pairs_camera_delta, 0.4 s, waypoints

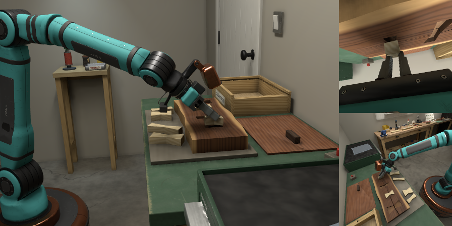R 136 6 1053, 76 59 26, -10 -29 95, 16. Camera 411, -4 -95 -29

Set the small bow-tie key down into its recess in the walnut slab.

position x=+0 y=+8 z=+3 grip=-15
